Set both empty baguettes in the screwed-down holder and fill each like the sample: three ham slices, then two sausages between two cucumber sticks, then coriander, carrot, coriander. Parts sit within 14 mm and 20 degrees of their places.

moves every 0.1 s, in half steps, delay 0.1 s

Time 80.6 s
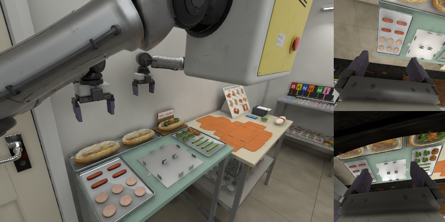C520 R468555464500600500575500566094e547512485 L439552374500600500575500566094e430521294

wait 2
R499502494497500501500
R495504485492502505500
R491506476489504507500e501506498
R488506469483506508500e501504498
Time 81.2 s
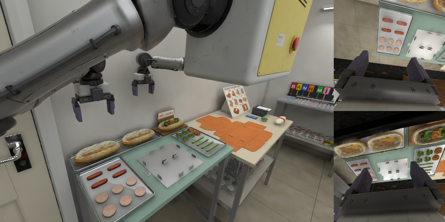C520 R467555461497600495576505565094e547513485 L439553374500600500575500566094e430521294

R485506460478508510500e502508497
R482506449474510512500e503512495
R480506441468512513500e506516494
R479500435463516515500e507518493
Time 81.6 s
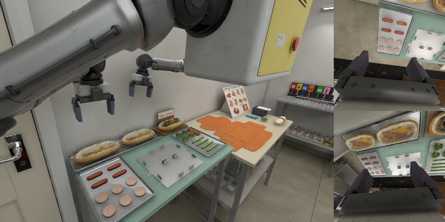C520 R464557450488597477579523557094e548515484 L439552374500600500575500566094e430521294

R476494429457520516500e505520491
R475490423453522516500e508522491
R473482422447526514500e509526489
R470472423443530512500e509526489
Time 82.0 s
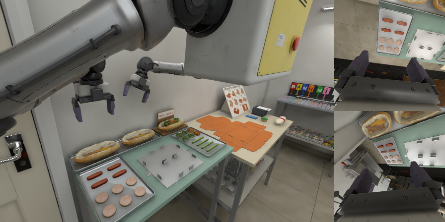C520 R459555437474584453582545535094e549518483 L439552374500600500575500566094e430521294

R468462426437532511500e510526487
R468454433432536507500e511528486
R466446444430540504500e514530485
R466442456425542500500e514532485
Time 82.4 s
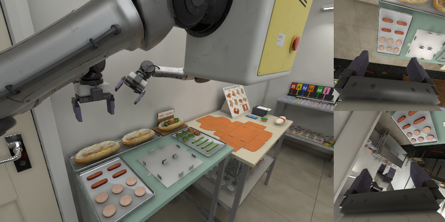C520 R451545420452549427582555482094e551525479 L439553374500600500575500566094e430521294

R464440471422544497500e515532483
R465442488418546492500e516532482
R466446505416548488500e517532480
R467458522416550484500e518534478
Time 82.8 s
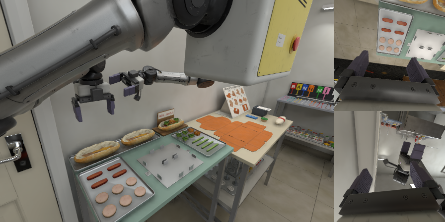C520 R445534416431513428572529437094e553530477 L439552374500600500575500566094e430521294

R470470538414550480500e516534477
R475486548412550479500
R480504558414552475500
R486524564416552472500e517528476
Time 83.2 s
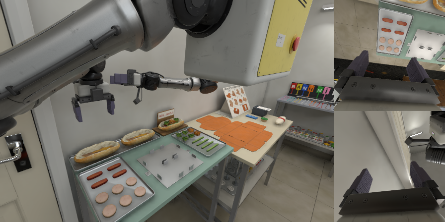C520 R439529425409489459542470415094e557537472 L439552374500600500575500566094e430521294

R494544567417552467500
R507564561419550467500
R519578554423550464500e519530474
R528588546426550464500e516526477
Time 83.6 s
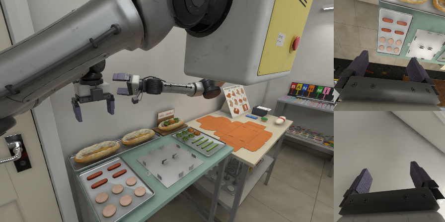C520 R439539438400500500500418442094e561543467 L439553374500600500575500566094e430521294

R537592535432550462500e515522476
R546594521439548462500e513522475
R553592509444546461500e513520475
R559584499450542462500e512520477
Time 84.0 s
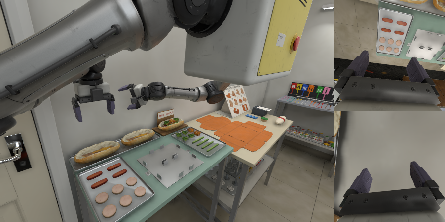C520 R447559445410534527463407494094e565548462 L439553374500600500575500566094e430521294

R562574491457540464500e509518477
R563568485464536464500e509516477
R564556481467534466500e506514478
R561548477472530469500e505512480
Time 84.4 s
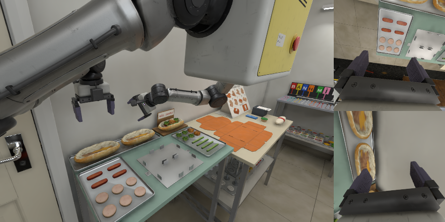C520 R461575442433566534444425534094e567552457 L439552374500600500575500566094e430521294

R559540477477528469500e504512482
R554530477480524471500e502510482
R547522477484520476500e502510485
R543518480488516478500e502508485
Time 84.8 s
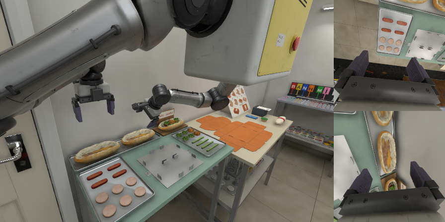C520 R473582437456584532439445557094e569555453 L439553374500600500575500566094e430521294

R538514481489514479500e501506487
R530510486493512484500e499504490
R523508489496510488500e501504491
R520506491495506492500e501504494
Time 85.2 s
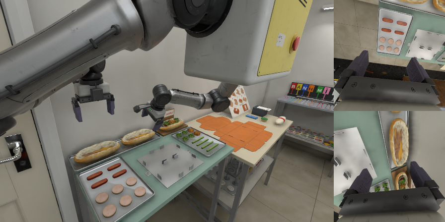C520 R481585433471591530439458567094e569556450 L439552374500600500575500566094e430521294

R510502495496504495500
hold
R500500500
R500500500
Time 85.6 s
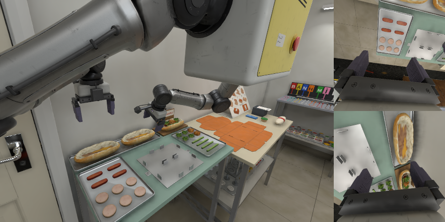C520 R483586433474592529439461569094e569557449 L439552374500600500575500566094e430521294

hold
R500500500500500500460 L500500500500500500460
R498502503500500500460 L497508505501512503460
R497508505500500500460 L495520511500526507460
R492512509 L491532518501534510460
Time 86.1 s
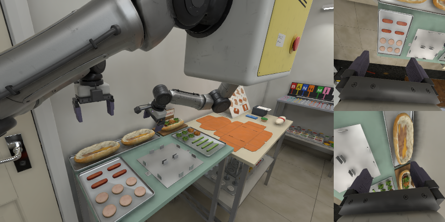C520 R482586433474592529439461569094e569557449 L439554375498600500579501562086e430521295

R491516511 L491538523501536510460
R488518512500500500460 L489544526501536510460
R491518511500500500460 L488546528501536510462
R490518513500500500460 L488548528501534510500
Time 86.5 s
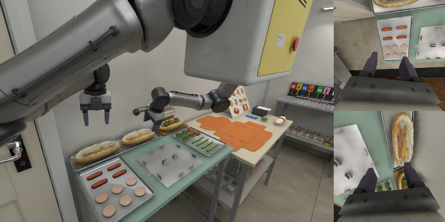C520 R480590436474592529439461569058e569556449 L436564380490600502593508536046e430525299

R490518513500500500468 L488546528501534510500
R488518512 L489548529503536511500
R489520510 L488548528503536511500
R489520510 L489548526501534510500
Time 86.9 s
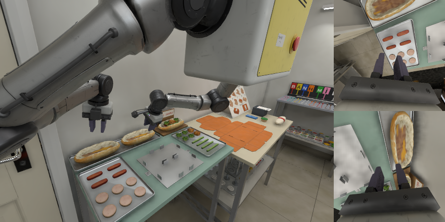C520 R478594438474592529439461569027e568556450 L434573386485599506598515514026e431528302

R490518513 L489546529501534510500
R489518514 L489546529501536510500
R490518513 L489546529501536510500
R490518513 L488548528501534510500
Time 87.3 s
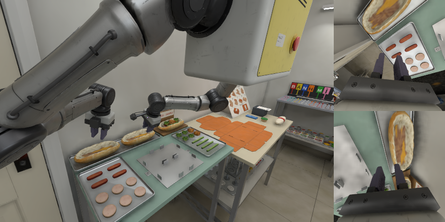C520 R475598441474592529439461569026e566556449 L431584393479597511596522485026e432531306

R490518513 L488548528503534511500
R490520513 L489548529503536511500
R489520510 L489546529501536510500
R488518512 L489546529501534510500
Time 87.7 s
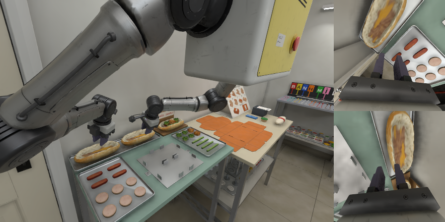C520 R474602443474592529439461569026e565556449 L429593398476595518588529464026e432533309

R490518513 L489546529501534510500
R491518511 L490546527501536510500
R491518511 L491542525501536510500
R492514509 L494534522501532510500
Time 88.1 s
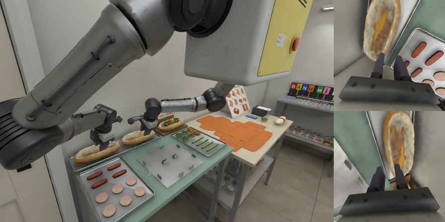C520 R471606445474592529439461569026e563555449 L427603404474594524574535442026e433536314

R493510507 L494526517502528508500
R495506504 L496516510501518506500
L498506503
R500500500
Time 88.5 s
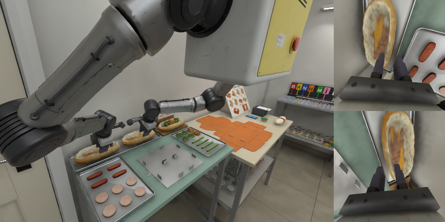C520 R470608447474592529439461569026e562555449 L425608407474592529561539431026e433537317

hold
L500500500
L495516504
L491536511
L489548514
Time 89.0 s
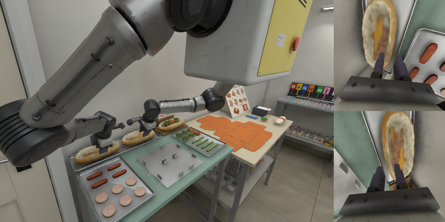C520 R470608447474592529439461569026e562555449 L425611408474592529561539431026e433537318

L488546516
L488536512
L492526509
L495516504
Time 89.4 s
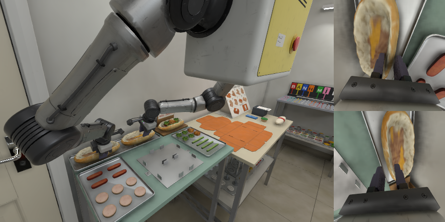C520 R470608447474592529439461569026e562555449 L422620411474592529561539431026e436541324

L498510503
hold
hold
L501500498500500500497
hold
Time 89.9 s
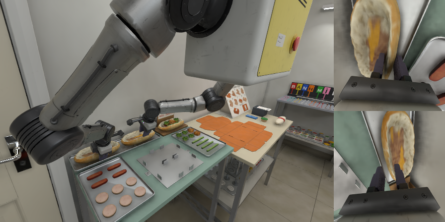C520 R470608447474592529439461569026e562555449 L422621411474592529561539431026e437542325

hold
hold
L498500499500500500497
hold
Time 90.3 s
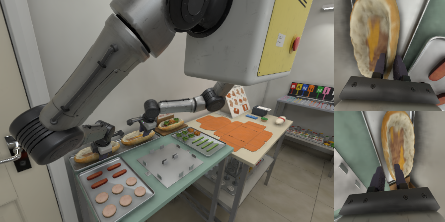C520 R470608447474592529439461569026e562555449 L422621411474592530561539431023e437542325

L500500500500500500497
hold
L500500500500500500497
hold
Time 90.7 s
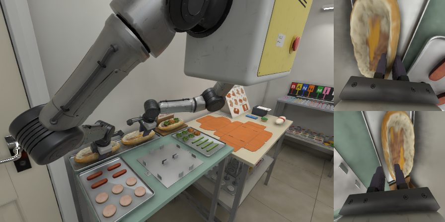C520 R470608447474592529439461569026e562555449 L422621411474592530561539431018e437542325

L500498500500500500497
L499480502500500500497
L500456500
L514436490500500500497
L534432476500500500497
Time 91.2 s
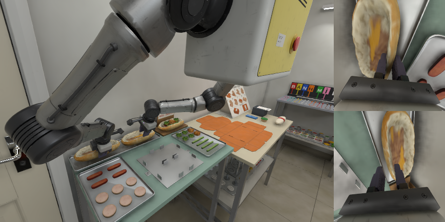C520 R470608447474592529439461569026e562555449 L422617411474592530561539431018e435540323

L558454459500500500497
L577482444
L590498438500500500497
L595502441
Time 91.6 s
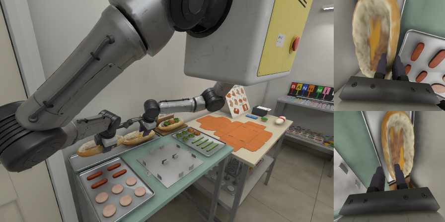C520 R470608447474592529439461569026e562555449 L433607403474592529561539431018e435537313

L598502455
L603500470
L608500492
L610500509e546544521
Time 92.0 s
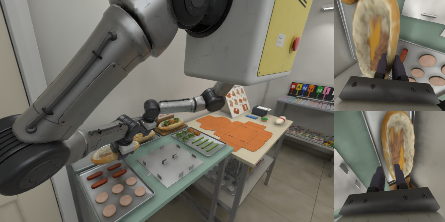C520 R470608447474592529439461569026e562555449 L457607393474592529561539431018e444543306

L607500528502500501500e551550539
L601500539
L599500549
L595500556
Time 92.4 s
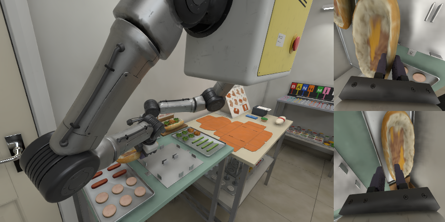C520 R470608447474592529439461569026e562555449 L477607398473592530561540432018e453551312

L589500557
L584500554
L572498547
L555498536502500501500
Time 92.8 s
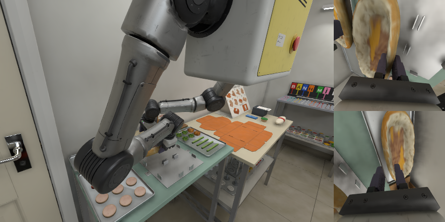C520 R470608447474592529439461569026e562555449 L496607410473592530561540432018e467561326

L530498521
L510500506
hold
hold
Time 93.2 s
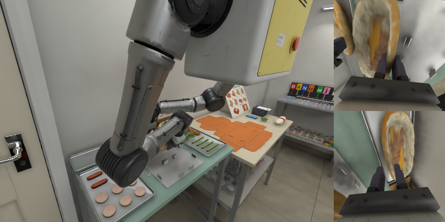C520 R470608447474592529439461569026e562555449 L504607415473591530561541432018e473563332

R496522507 L500522500
R490542513 L500544500
R487548513 L501552498
R487544513 L500546500
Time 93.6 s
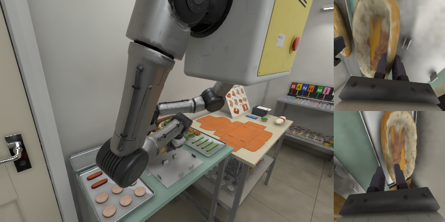C520 R469612448474592529439461569026e560555448 L504612415473591530561541432018e473563331

R491536511 L500536500
R493524507 L500526500
R495514504 L500516500
R498508503 L500508500
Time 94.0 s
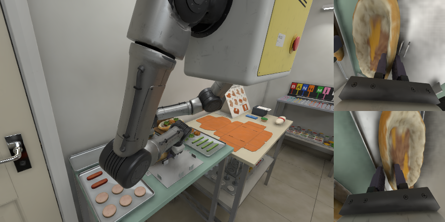C520 R467620450474592529439461569026e557554446 L504620415473591530561541432018e475564332

R499504502
L500500500
hold
R500500500501498498497 L499500502500500500509
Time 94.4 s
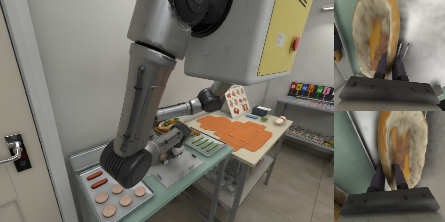C520 R467621451474592529439461569026e556554445 L504621415473591531561541432018e475564332

hold
R500500500500500500500 L500500500
hold
R500500500500500500497
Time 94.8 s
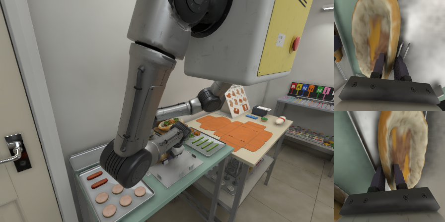C520 R466621451474592529439461569023e556554445 L504621415473591531561541432027e475564332

R500500500500500500497
R500498500500500500497
R500500500500500500497
R500500500500500500497
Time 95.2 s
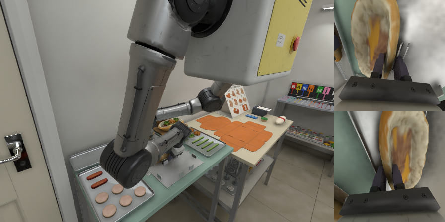C520 R467621451474592529438461569018e556554445 L504621415473591531561541432027e475564332

hold
R500496500500500500497 L501496498e493498503
R500474500500500500497 L507476493
R501450498500500500497 L509454485
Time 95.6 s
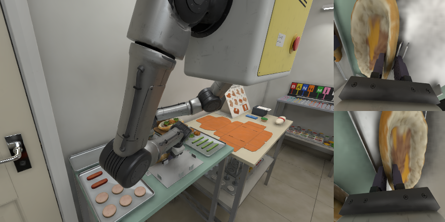C520 R467619451474592529438461569018e557554446 L505619414473591531561541432027e474563332

R514436485500500500497 L506438468
R531438470500500500497 L491436454500496500524
R541460457500500500497 L460458440498484496500
R543484456 L431486434498472492500
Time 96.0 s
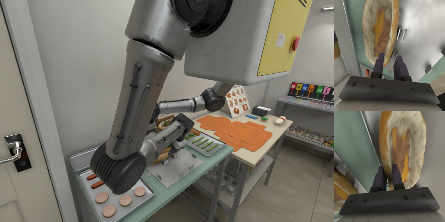C520 R472607445474592529438461569017e563555448 L502607405473592529565540435027e471562323

R542500455500500500497 L415500431499466490500
R541502457 L418502431499464490500
R542502458e533510492 L422502436499464490500e461466434
R542500458502500501500e533510492 L426500440499464490500
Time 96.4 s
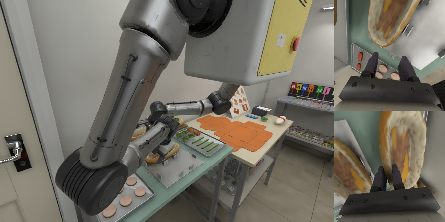C520 R480607437474592529438461569017e569558446 L487607392473594522580534451051e465557311

R541498457 L430500443499466490500
R543500456 L434500443499466490500
R543502456500500500497 L438502445499464490500
R542500458 L439500451499464490500
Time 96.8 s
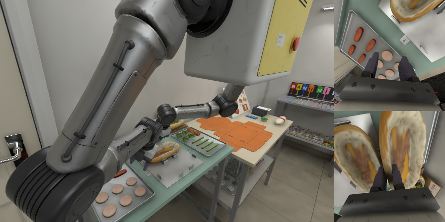C520 R489607428474592530439460568017e577560444 L472607380476596515592527473051e458549298

R542500458 L444500454499466490500
R543500456 L447502456499466490500
R542500455 L451502458499464490500
R541500457 L454502460499464490500
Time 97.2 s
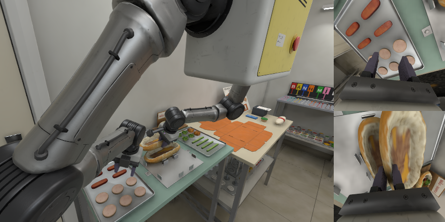C520 R498607419474592530439460568017e584562440 L461608370480598509598520498051e454542289

R542500458 L458504465499466490500
R542500458 L462506467499466490500
R543500456502500501500 L465508469499464490500
R542500455 L468508471499464490500
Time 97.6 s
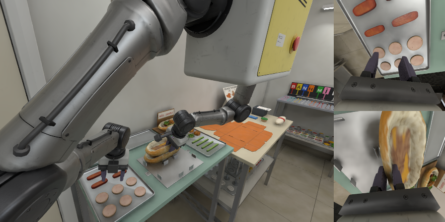C520 R508607410474592530439460568017e590564436 L452609362486599504596512524051e452537284

R543500456e526502485 L473508476499466490500
R541500460 L476508478499466490500
R541500460 L480506483499464490500
R539500460 L484506483499466490500
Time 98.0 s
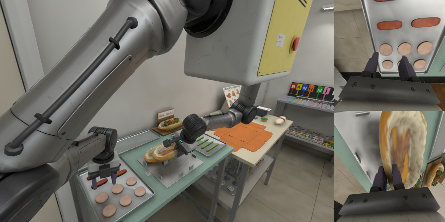C520 R518607399473591530439459568017e598564431 L446610357494600501586505551051e452534280

R532500468 L490504489499468490500
R521500478 L493502496501474491500
R512500488 L498500499500484496500
L498500499e494496501
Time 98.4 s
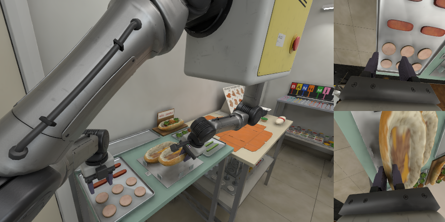C520 R523607394473591530439460568017e601565428 L444611355500600500575500566051e453534280

R500500500
hold
R500504500 L501506498
R500528500 L501528498
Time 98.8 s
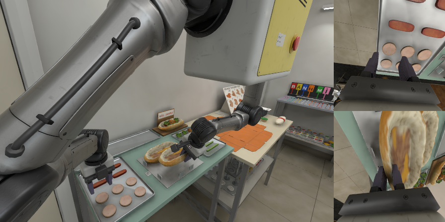C520 R523607394473591530439460568017e601565428 L444611355500600500575500567051e452534280

R498552499 L500552500
R498558499 L500558500
R500550500 L500550500500502500500
R500534500 L498534499
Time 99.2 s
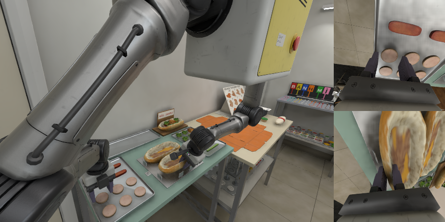C520 R523619394473591530439460568017e601565427 L444622355500600500575500566051e456539283

R500520500 L501520498
hold
L500502500
hold
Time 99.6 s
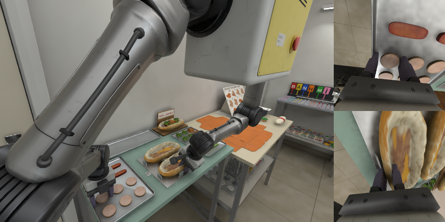C520 R523621394473591530439459568017e601565426 L444625355500600500575500566051e456540284

R500500500500500500510 L500500500500500500497
R500500500500500500508
hold
L500500500500500500497
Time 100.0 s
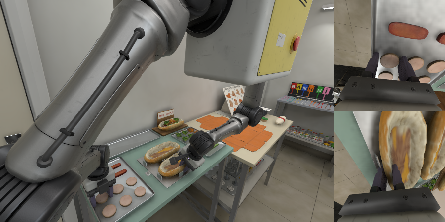C520 R523621394473591530439460568020e601565426 L444625355500600500575500566048e456540284

L500500500500500500497
L500500500500500500497
L500500500500500500497
L500500500500500500497
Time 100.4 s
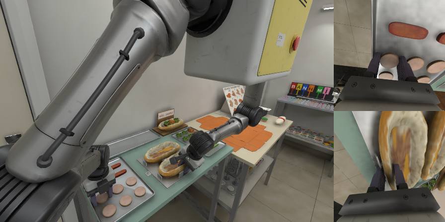C520 R523621394473591530439460568026e601565426 L444625355500600500575500566042e456540284

hold
L500500500500500500497
L500500500500500500497
L500500500500500500497
R505488496 L500486500500500500497
R512466488 L500462500500500500497
R518446490e515498507 L506440509500500500497
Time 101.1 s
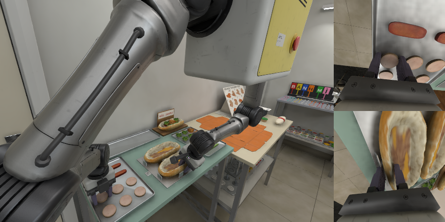C520 R523619393473591530439460568026e601565426 L444623355500600500575500566041e456540283

R527434502e522494518 L520426524500500500497
R532444536498500499497 L539434547501500498497
R538472575496500495500 L553460566502500497500
R537494603493502493500 L565484578503500495497
